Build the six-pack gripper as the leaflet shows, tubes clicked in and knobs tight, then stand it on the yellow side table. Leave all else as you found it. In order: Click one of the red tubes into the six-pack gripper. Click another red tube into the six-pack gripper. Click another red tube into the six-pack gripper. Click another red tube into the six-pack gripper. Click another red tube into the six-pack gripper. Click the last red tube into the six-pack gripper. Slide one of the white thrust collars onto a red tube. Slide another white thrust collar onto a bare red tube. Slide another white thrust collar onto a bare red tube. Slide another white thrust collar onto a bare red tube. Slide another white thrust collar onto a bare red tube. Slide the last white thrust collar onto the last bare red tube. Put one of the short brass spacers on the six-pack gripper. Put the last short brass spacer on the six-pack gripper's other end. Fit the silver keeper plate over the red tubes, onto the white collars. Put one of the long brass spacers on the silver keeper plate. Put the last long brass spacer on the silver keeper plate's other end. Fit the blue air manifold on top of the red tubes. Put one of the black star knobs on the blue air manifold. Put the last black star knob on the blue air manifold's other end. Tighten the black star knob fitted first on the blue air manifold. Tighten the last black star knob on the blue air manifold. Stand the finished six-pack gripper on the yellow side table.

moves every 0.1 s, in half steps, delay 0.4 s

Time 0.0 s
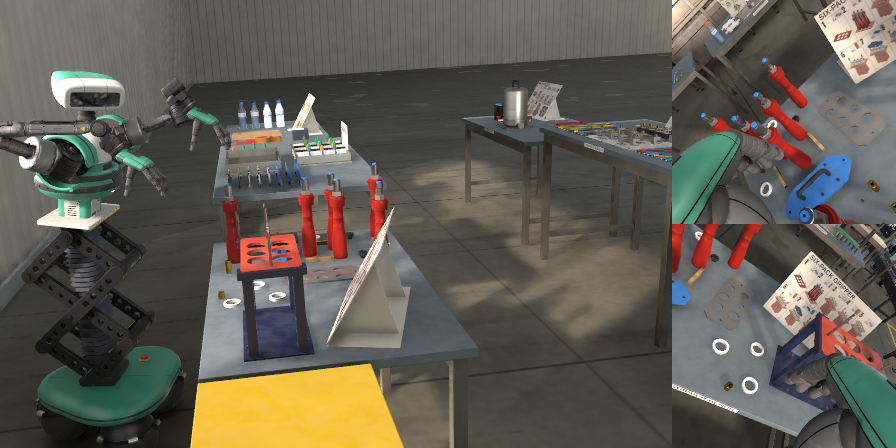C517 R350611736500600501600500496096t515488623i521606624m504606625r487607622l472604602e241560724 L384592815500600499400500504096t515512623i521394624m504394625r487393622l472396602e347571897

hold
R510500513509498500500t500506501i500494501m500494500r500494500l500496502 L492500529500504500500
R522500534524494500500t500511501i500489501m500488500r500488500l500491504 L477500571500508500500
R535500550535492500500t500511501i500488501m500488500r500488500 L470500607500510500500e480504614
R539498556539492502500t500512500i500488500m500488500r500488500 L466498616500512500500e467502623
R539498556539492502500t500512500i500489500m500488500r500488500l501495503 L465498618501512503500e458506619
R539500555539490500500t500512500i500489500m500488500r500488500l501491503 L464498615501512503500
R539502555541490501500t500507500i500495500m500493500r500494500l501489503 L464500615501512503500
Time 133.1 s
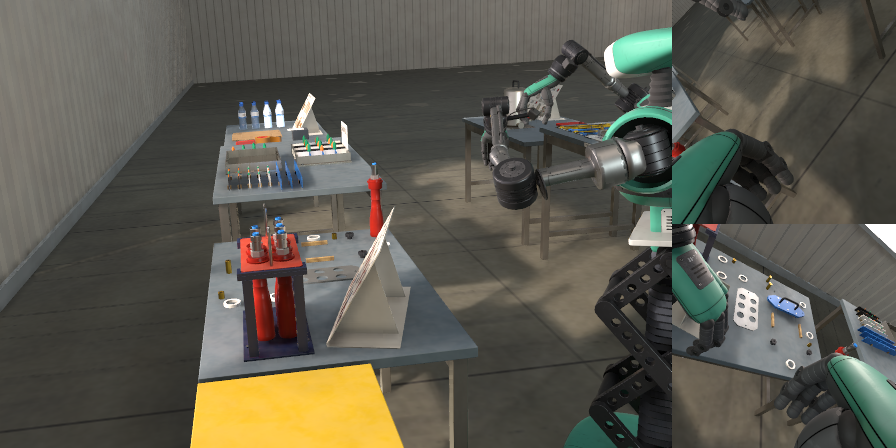C517 R641577767500600500403500526038t515520625i521573626m504573626r488574622l472576609e728571799 L609606737500600500480500402038t515480624i521427625m504427625r487426622l472424610e597594638

B518472515
B516475513
B514479511
B512482510
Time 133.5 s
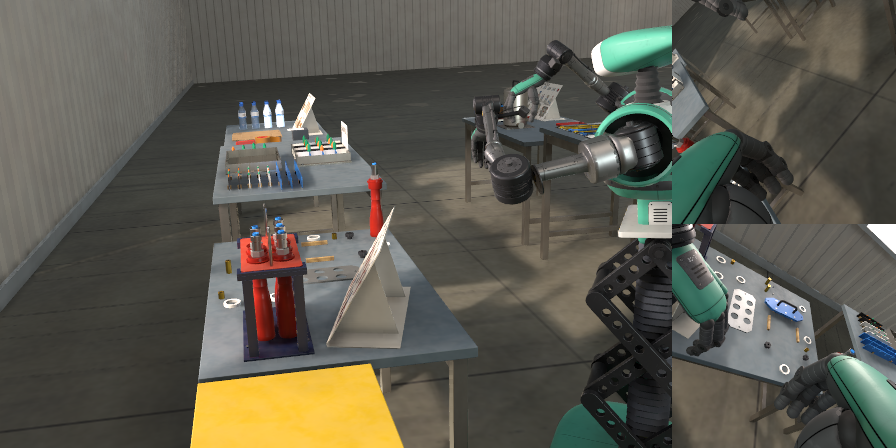C517 R635577780500600500402500521038t515520625i521573626m504573626r488574622l472576609e720571817 L604606748500600500485500401038t515480624i521427625m504427625r487426622l472424610e598594650

B509486508
B507488506
B505492504
B503495503
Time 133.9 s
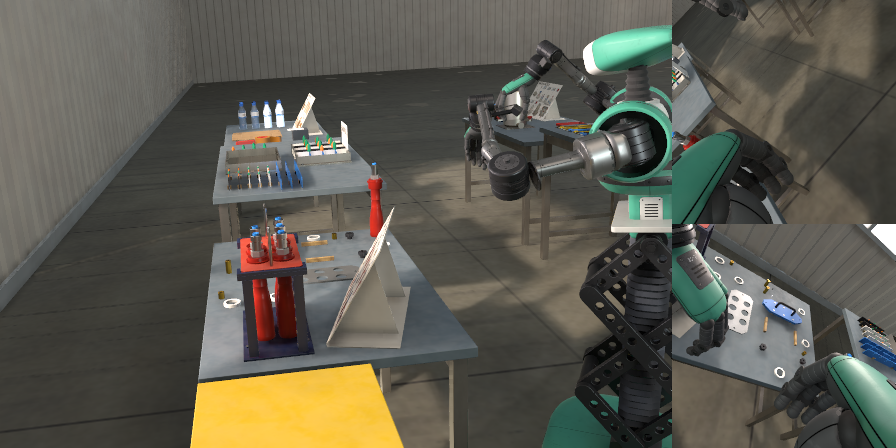C517 R631577788500600500402500518038t515520625i521573626m504573626r488574622l472576609e716571826 L602606755500600500488500401038t515480624i521427625m504427625r487426622l472424610e598594655

B502498501
B504500497
B509501493
B515501489
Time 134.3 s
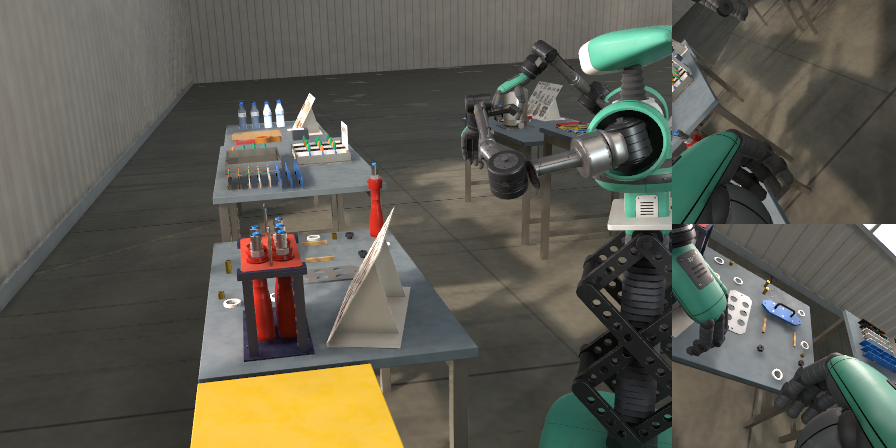C517 R629577792500600500401500517038t515520625i521573626m504573626r488574622l472576609e713571832 L600606758500600500490500401038t515480624i521427625m504427625r487426622l472424610e598594659

B520500485
B525500481
B530500477
B534501474
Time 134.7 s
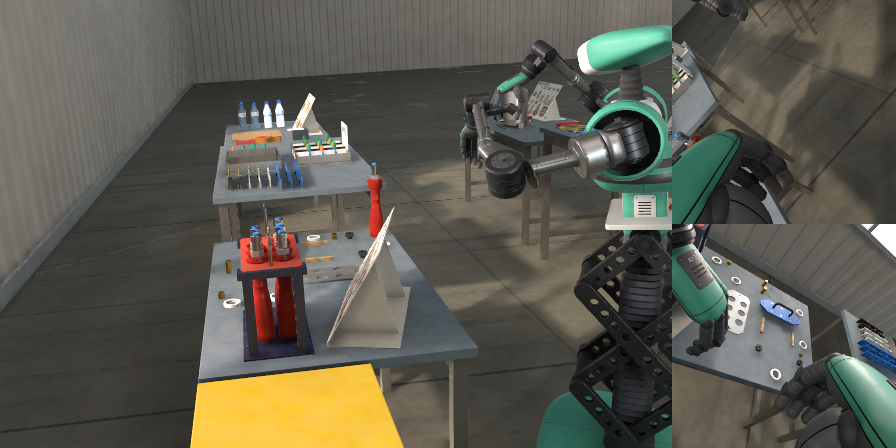C517 R628577793499600500402499518038t515520625i521573626m504573626r488574622l472576609e712571834 L598606760500600500488500401038t515480624i521427625m504427625r487426622l472424610e595594662

B537501471
B540501470
B543500468
B544500467
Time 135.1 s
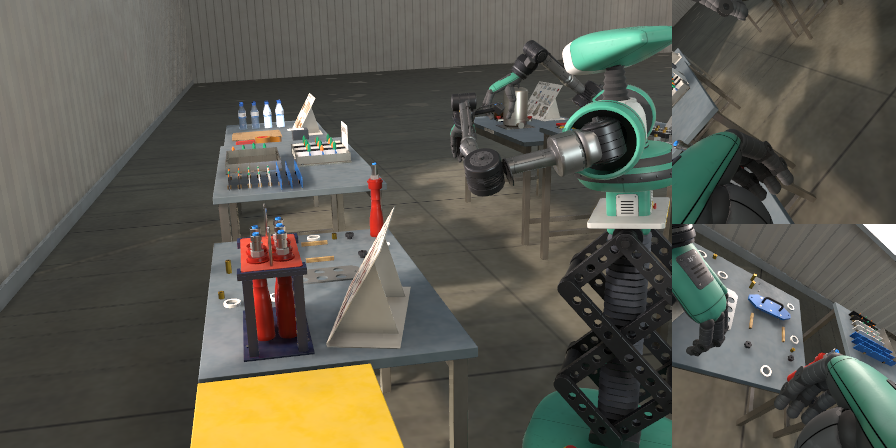C517 R623577801500600500403500523038t515520625i521573626m504573626r488574622l472576609e710571836 L592606770500600500483500401038t515480624i521427625m504427625r487426622l472424610e586594670

B544500466
B544500467
B543500468
B541501469
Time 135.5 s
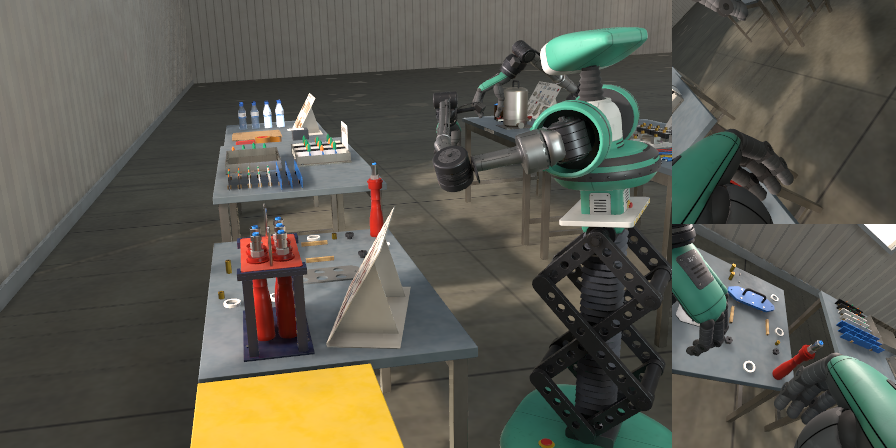C517 R616577816500600500405500532038t515520625i521573626m504573626r488574622l472576609e705571843 L582606787500600500474500404038t515480624i521427625m504427625r487426622l472424610e564594691

B538501471
B535500474
B531500477
B526501480
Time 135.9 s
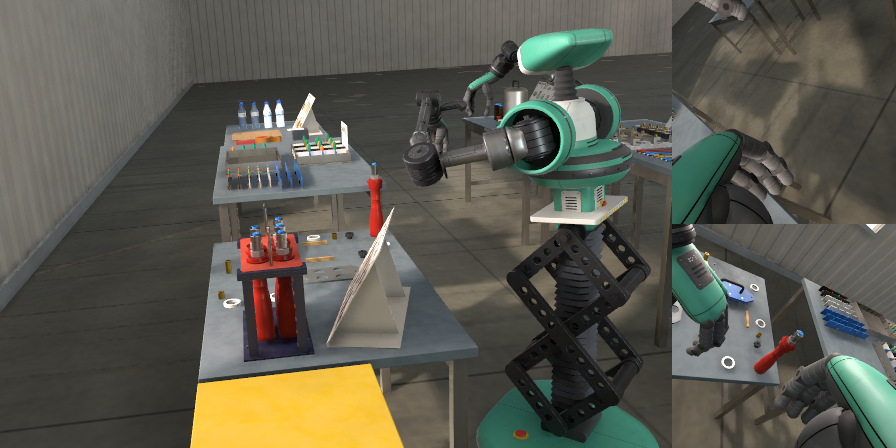C517 R611577830500600500409500541038t515520625i521573626m504573626r488574622l472576609e702571848 L574606805500600500465500406038t515480624i521427625m504427625r487426622l472424610e548594710

B521501483
B516500487
B511500492
hold
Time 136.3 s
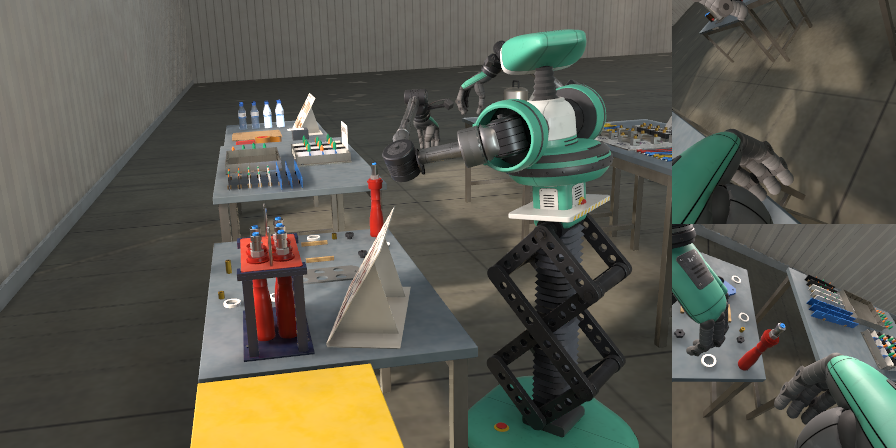C517 R607577841500600500412500547038t515520625i521573626m504573626r488574622l472576609e700571853 L569606818500600500459500409038t515480624i521427625m504427625r487426622l472424610e537594725

hold
hold
hold
hold
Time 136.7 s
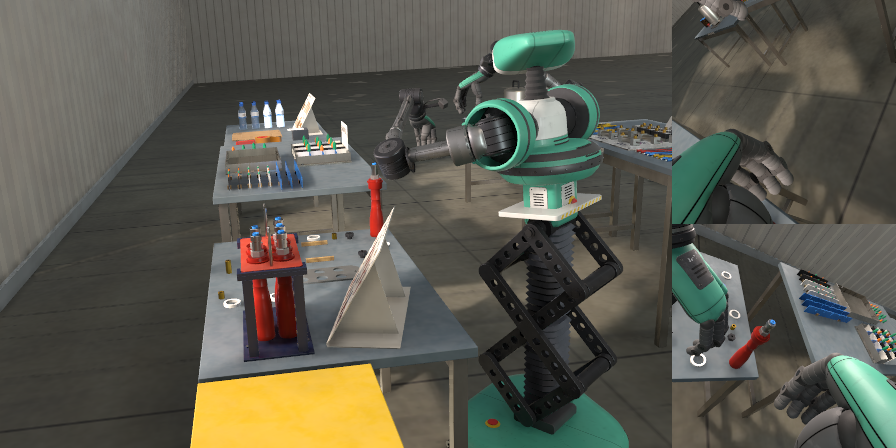C517 R606577845500600500413500549038t515520625i521573626m504573626r488574622l472576609e699571855 L568606824500600500457500410038t515480624i521427625m504427625r487426622l472424610e533594731

hold
hold
hold
hold
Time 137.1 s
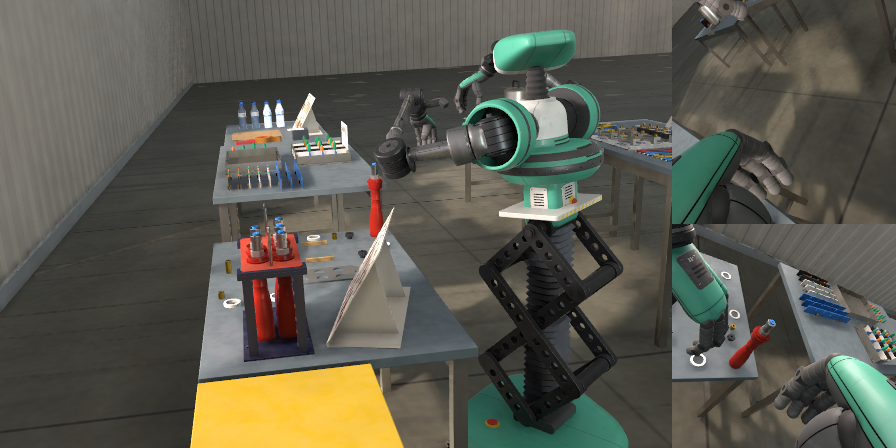C517 R607577844500600500413500549038t515520625i521573626m504573626r488574622l472576609e699571855 L568606823500600500457500410038t515480624i521427625m504427625r487426622l472424610e533594731

B502498503
B507490512
B516477527
B525465541
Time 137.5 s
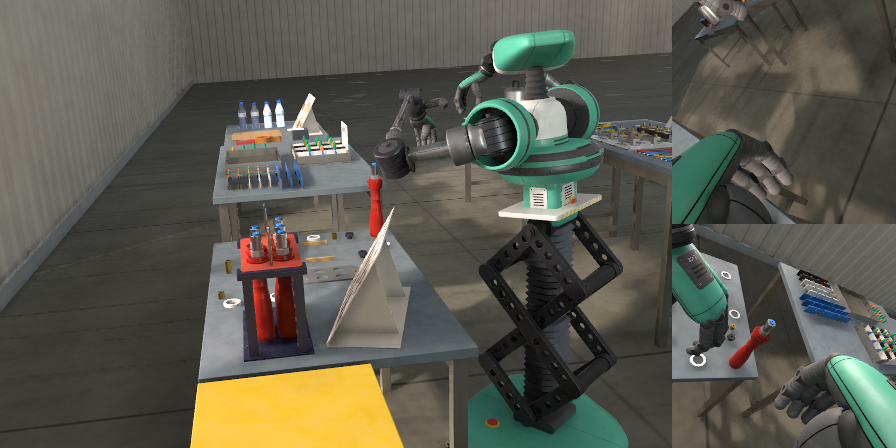C517 R607577845500600500413500549038t515520625i521573626m504573626r488574622l472576609e699571855 L568606823500600500457500410038t515480624i521427625m504427625r487426622l472424610e533594731

B533457552
B537452559
B538450562
B536453559
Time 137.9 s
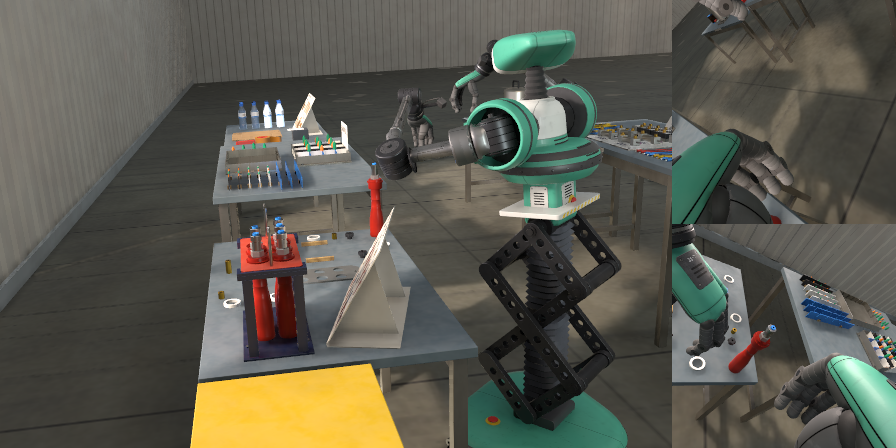C517 R602576848500600501411499545038t515520625i521573626m504573626r488574622l472576609e696571861 L565605824500600501461501408038t515480624i521427625m504427625r487426622l472424610e534594732

B531459551
B524468539
B515479524
hold
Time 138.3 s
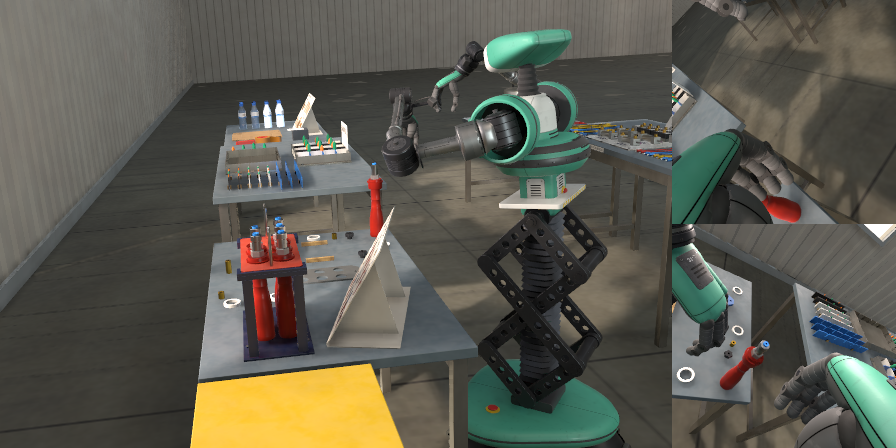C517 R585577868500600500404500528038t515520625i521573626m504573626r488574622l472576609e673571898 L553606838500600500478500402038t515480624i521427625m504427625r487426622l472424610e540594739

hold
hold
hold
hold
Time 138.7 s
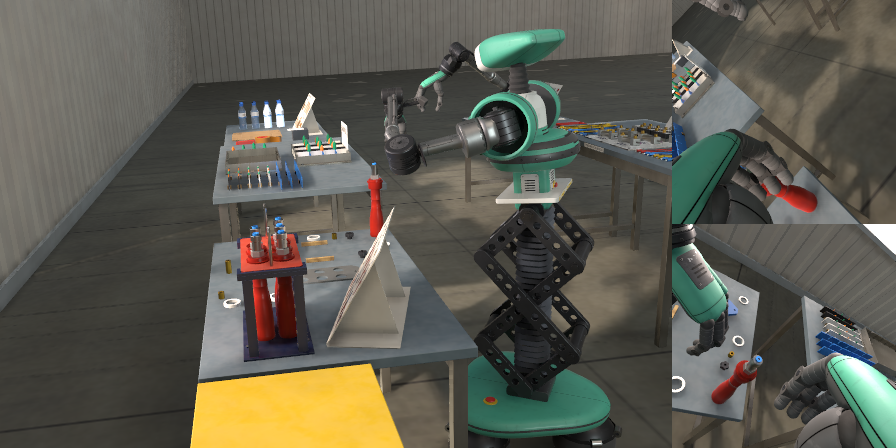C517 R577577875500600499402500520038t515520625i521573626m504573626r488574622l472576609e663571910 L546606843500600500486500401038t515480624i521427625m504427625r487426622l472424610e541594743

hold
hold
hold
hold
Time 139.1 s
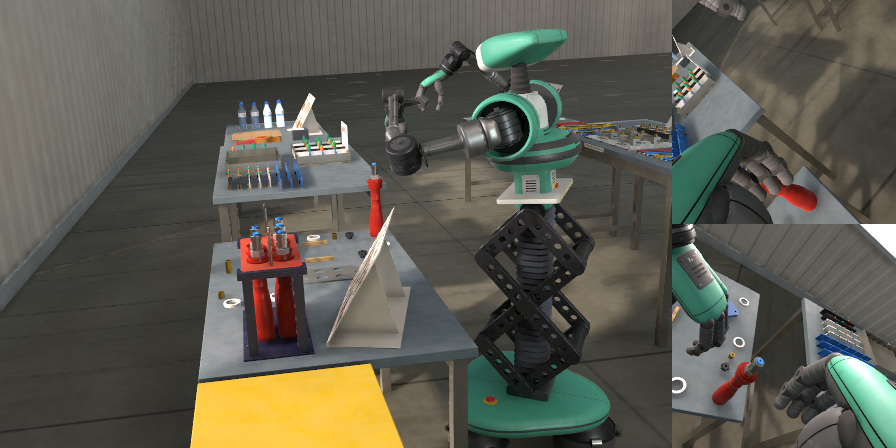C517 R577577873500600500402500520038t515520625i521573626m504573626r488574622l472576609e662571911 L547606841500600500486500401038t515480624i521427625m504427625r487426622l472424610e541594743

hold
Rt500499500i500501500m500501500r500501500 L499454502
Rt500495500i500505500m500505500r500505500l500505500 L499410502
L499380502
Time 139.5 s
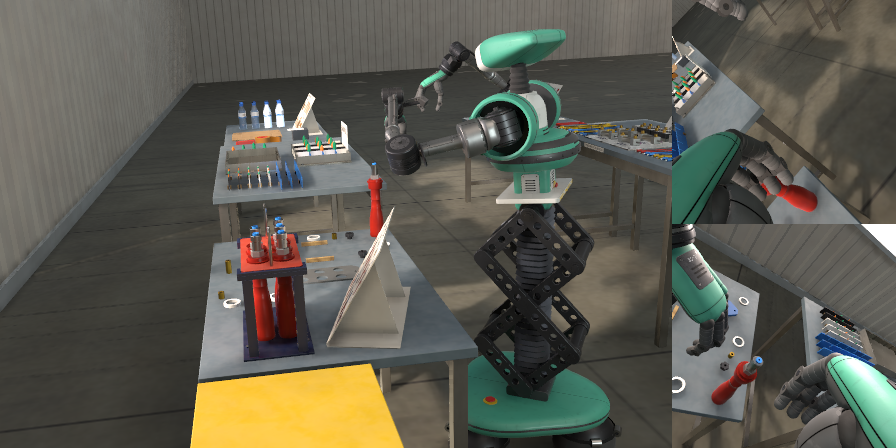C517 R577577873500600500402500521038t515520625i521573626m504573626r488574622l472576609e662571911 L547606841500600500486500401038t515480624i521427625m504427625r487426622l472424610e541594743

L503382499
L501382498
R494504499 L500382500
R460522506500498500500 L499384502
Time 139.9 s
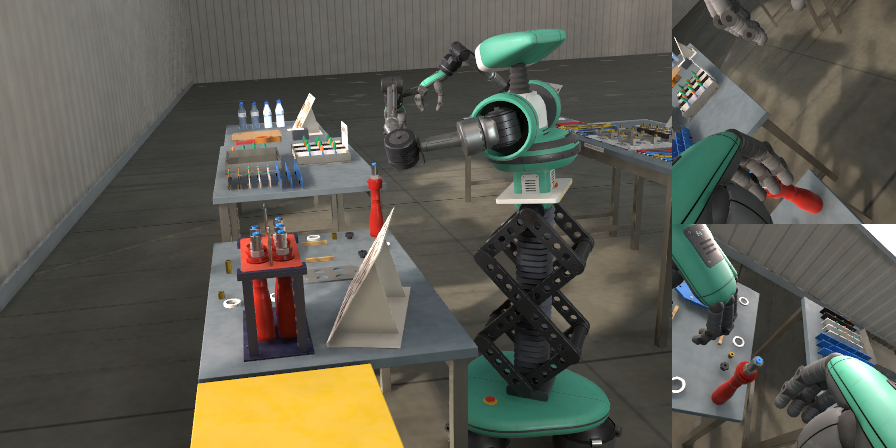C517 R577577874500600500402500521043t515518625i521576626m504576626r488576622l472579609e662571911 L547595841500600500486500401038t515480624i521427625m504427625r487426622l472424610e540590745

R423544512500496500500 L500384500
R400558515500494500500 L500384500e519416532
R395560515500494500500 L497384501
R395560515500494500500 L500382500e532398516
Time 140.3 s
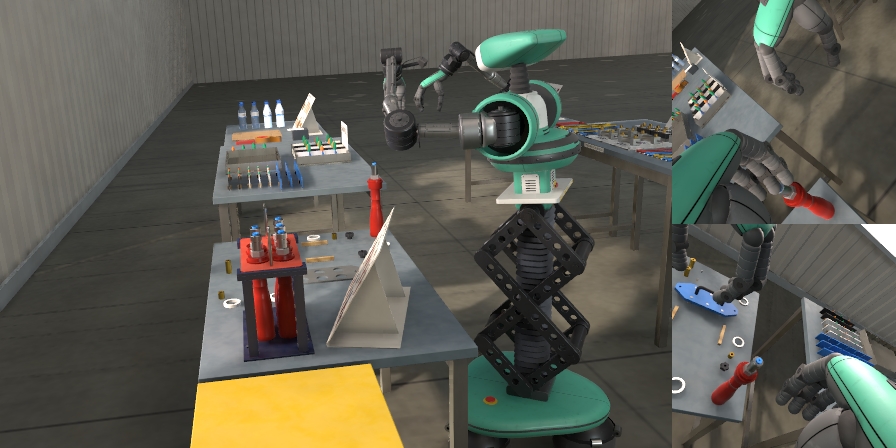C517 R575578874499600500402499520048t515515625i521578626m504578626r488579622l472581609e661572911 L547568841500600500485500401038t515480624i521427625m504427625r487426622l472424610e541573754

R398562514 L503392499e539394506
R398560514501496503500 L501426498e530424500
R395556515501494503500 L500468500
R395560515501494503500
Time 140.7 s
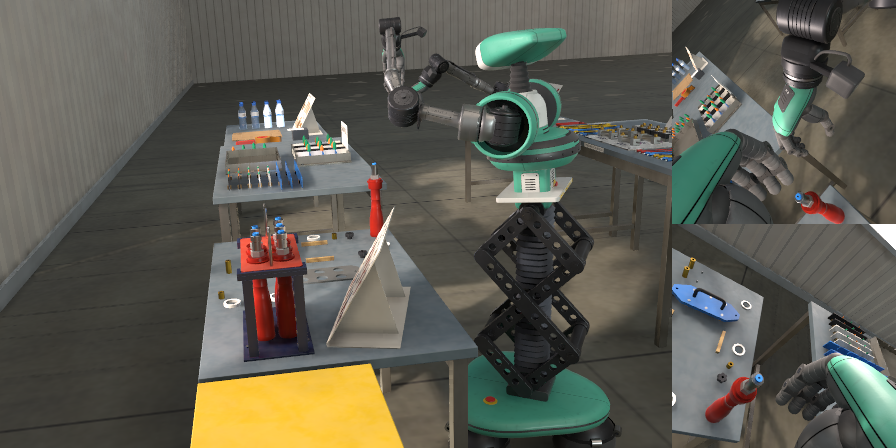C517 R557588876501600500401501517048t515515625i521578626m504578626r488579622l472581609e651574910 L547548841501600500485500401038t515480624i521427625m504427625r487426622l472424610e544561759

R400562515501496503500e435514474
R425568511501496503500
R456566507
R481546503
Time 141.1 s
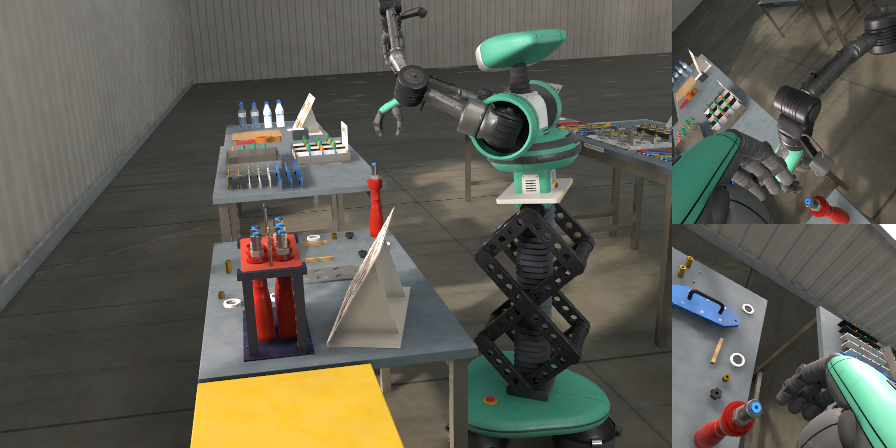C517 R534602880501600499401501513048t515515625i521578626m504578626r488579622l472581609e634580906 L547536841501600500485500401038t515480624i521427625m504427625r487426622l472424610e550546760

R495518502
hold
hold
hold
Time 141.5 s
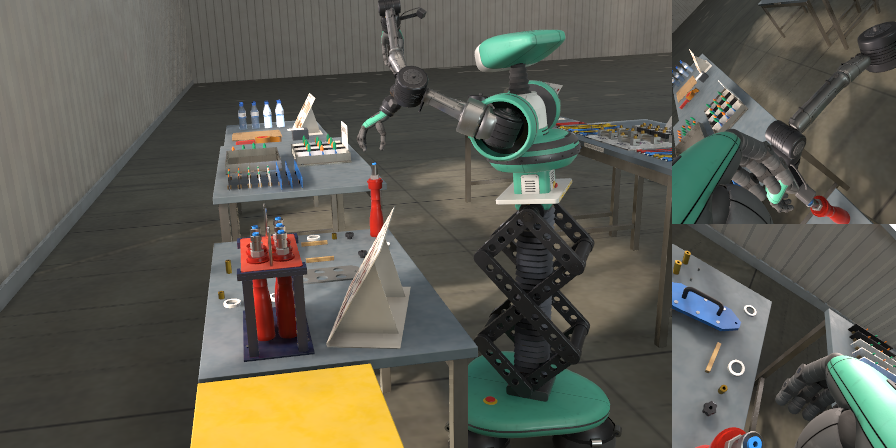C517 R523615881501600500401501511048t515515625i521578626m504578626r488579622l472581609e627584903 L547536841501600500485500401038t515480624i521427625m504427625r487426622l472424610e549546760

hold
R505536502
R509572504
R509588504
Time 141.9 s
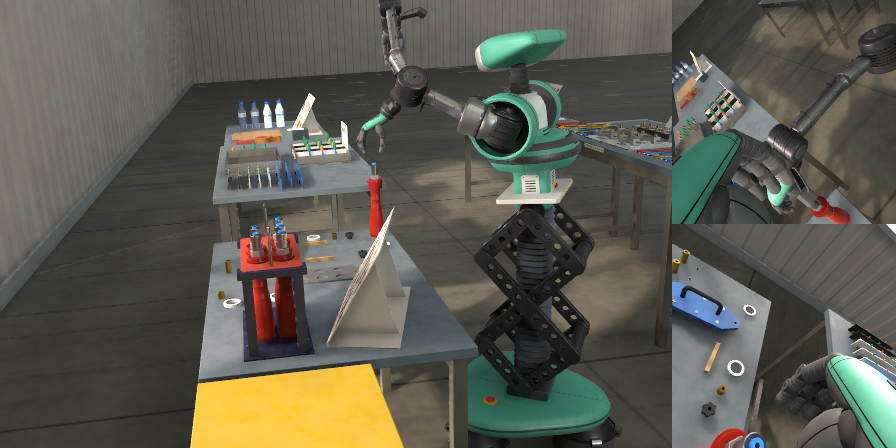C517 R523615881500600500401500511048t515515625i521578626m504578626r488579622l472581609e627584903 L547536841501600500485500401038t515480624i521427625m504427625r487426622l472424610e549546760

R503574503
R500560500
R500550500
R501530498
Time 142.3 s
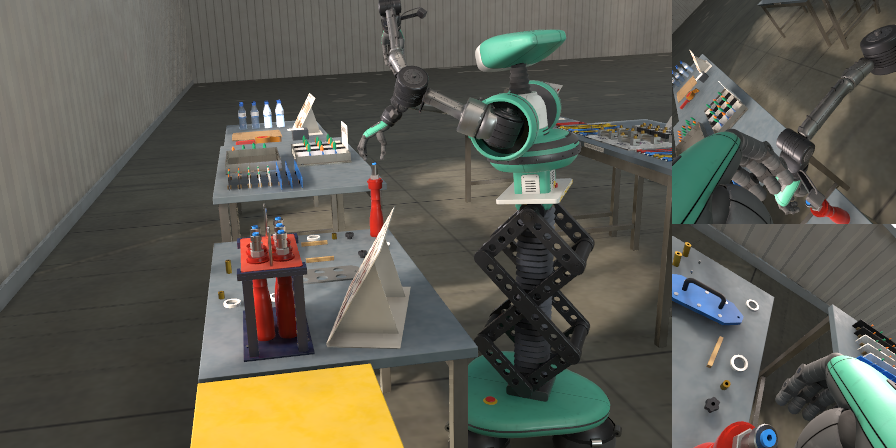C517 R524626882500600500401500511048t515515625i521578626m504578626r488579622l472581609e630589903 L547536841501600500485500401038t515480624i521427625m504427625r487426622l472424610e549546760

hold
hold
hold
R501498503t500508500i500494500m500494500r500494500l500495500
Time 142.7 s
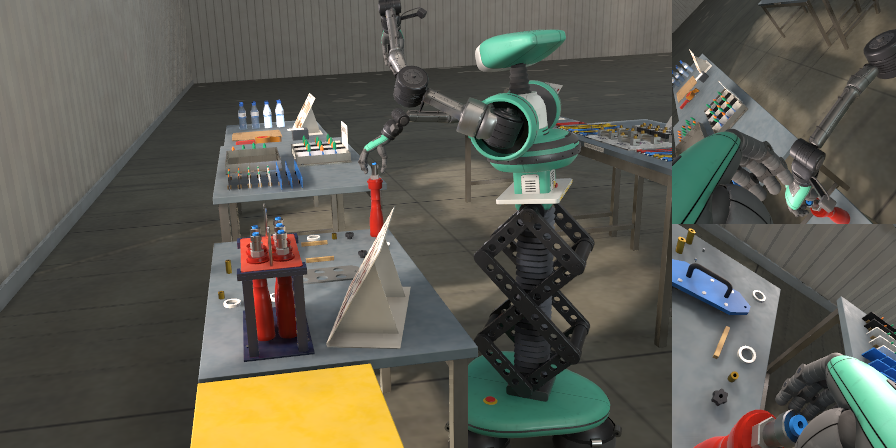C517 R524636882500600500401500511048t515515625i521578626m504578626r488579622l472581609e631593903 L547536841501600500485500401038t515480624i521427625m504427625r487426622l472424610e549546760

R503498503t500513500i500488500m500488500r500489500l500489500
Rt500514500i500487500m500487500r500488500l500488500
Ri500490500m500491500r500491500
Rt500507498i500495499m500498499r500492500l501492500
Rt501516495i499493497m500497498
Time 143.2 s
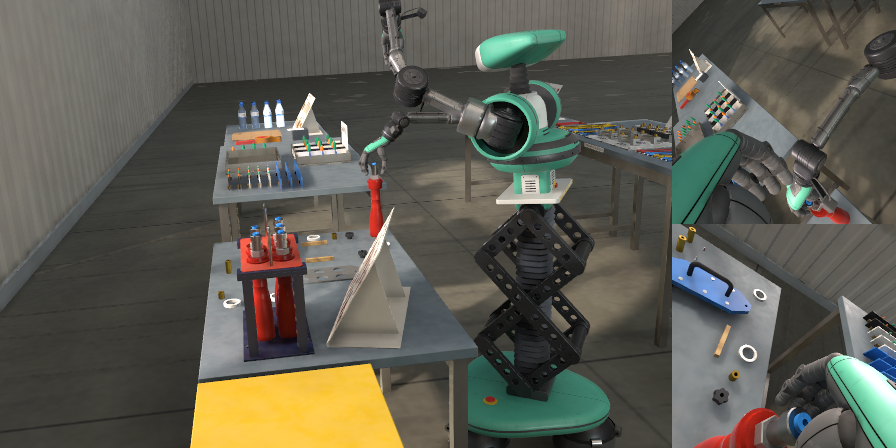C517 R524636882500600500401500511037t515521625i521573626m504573626r487574622l472576609e631593903 L547536841501600500485500401038t515480624i521427625m504427625r487426622l472424610e549546760

Rt502524491i499488496m500495497
Rt503524491m500494497l500499500
Ri499485496m501492498r500499500l500499500
Rt502522492i499484495m501491497
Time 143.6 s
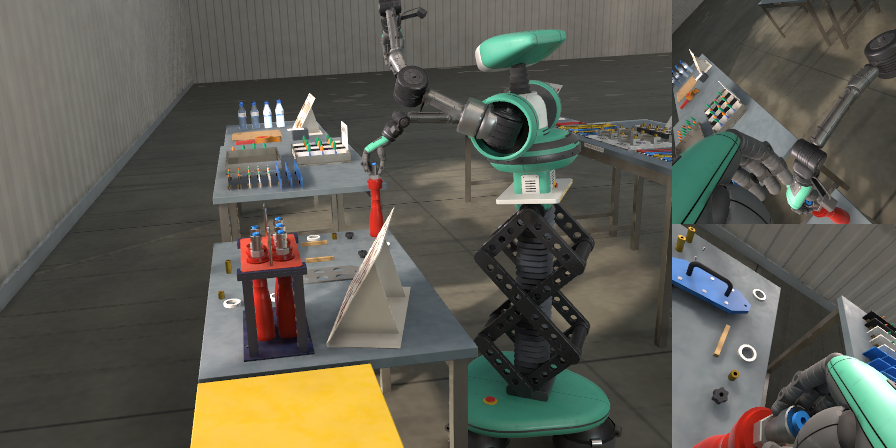C517 R525636882500600500401500511022t515529624i521566626m504566625r487562622l473565609e631593903 L547536841501600500485500401038t515480624i521427625m504427625r487426622l472424610e549546760

Rl500499500
hold
R500496500
R500492500
R500484500
R501470498
R501448498e497474503
R501432498
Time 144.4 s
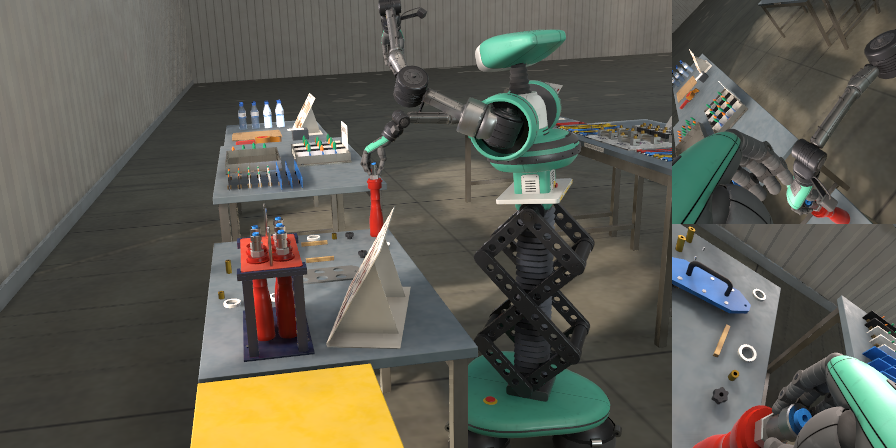C517 R525636882500600500401500511020t515531624i521566626m504566625r488561622l473563609e631593903 L547536841501600500485500401038t515480624i521427625m504427625r487426622l472424610e549546760

R501446498
R502476496
hold
hold
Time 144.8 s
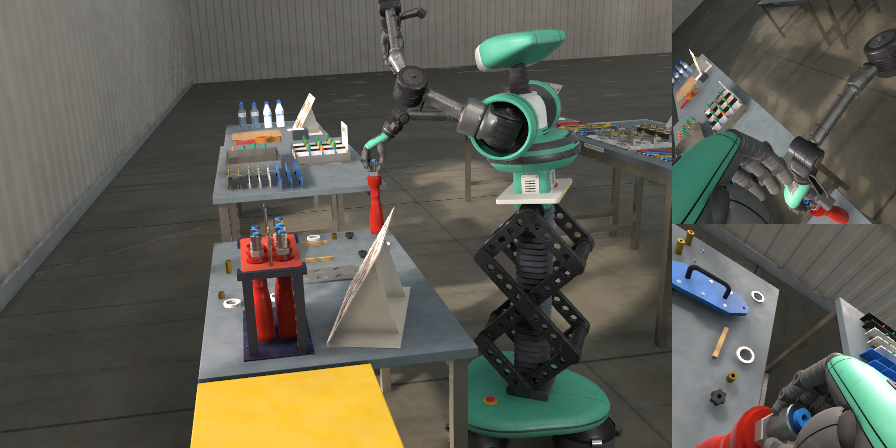C517 R525631882500600500401500511020t515531624i521566626m504566625r488561622l473563609e631591904 L547536842501600500485500401038t515480624i521427625m504427625r487426622l472424610e549546760

hold
Lt500501501i500498501
Lt500507502i500490502m500495501r500505498l501502499
Lt500519502i501479502m501484502r501520486l503515496
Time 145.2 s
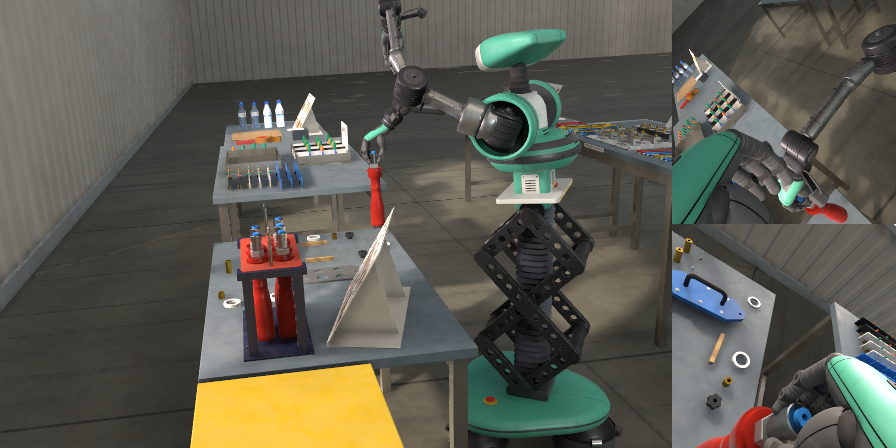C517 R525625882500600500401500511020t515531624i521566626m504566625r488561622l473563609e630588904 L547536841501600500485500401038t515480624i521427625m504427625r487426622l472424610e549546760

Lt500527499i502476500m502473501r502531467l506533481
Lt500525497i502478497m502473499r503528453l506534463
Lm501482498r502513460l506521459
Ll502505471
